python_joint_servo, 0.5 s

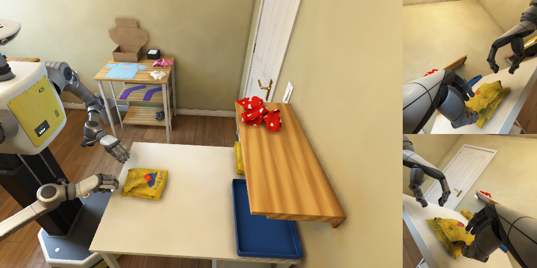R joints -17 46 -49 131 -52 -27 72, 374 -119 860, 53 32 -79, 68 39 61, 32, tips 15 27 134, 25 75 135, 6 75 135, -11 75 131. L joints -3 40 -68 130 -55 -45 72, 367 43 861, 53 -30 -79, -68 40 -61, 32, tips 15 -26 134, 25 -75 135, 6 -74 135, -11 -75 131. Torso joints 742. Base. Camera 783 -682 1697, -1 76 -65, 100 5 4
right.servo_j([-0.289, 0.799, -0.852, 2.293, -0.902, -0.467, 1.248])
right.gripper.move(0.032)
right.move_thumb(0.015, 0.027, 0.134)
right.move_index(0.025, 0.075, 0.135)
right.move_middle(0.006, 0.075, 0.135)
right.move_ring(-0.011, 0.075, 0.131)
left.servo_j([-0.056, 0.707, -1.181, 2.278, -0.968, -0.783, 1.256])
left.gripper.move(0.032)
left.move_thumb(0.015, -0.026, 0.134)
left.move_index(0.025, -0.075, 0.135)
left.move_middle(0.006, -0.074, 0.135)
left.move_ring(-0.011, -0.075, 0.131)
torso.move(0.742)
base.move(0.000, 0.000, 0.000)

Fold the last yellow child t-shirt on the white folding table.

right.servo_j([-0.284, 0.808, -0.860, 2.310, -0.890, -0.483, 1.239])
right.move_thumb(0.014, 0.026, 0.134)
left.servo_j([-0.054, 0.710, -1.183, 2.295, -0.956, -0.794, 1.240])
left.move_thumb(0.014, -0.026, 0.134)
left.move_index(0.025, -0.075, 0.136)
left.move_middle(0.006, -0.075, 0.135)
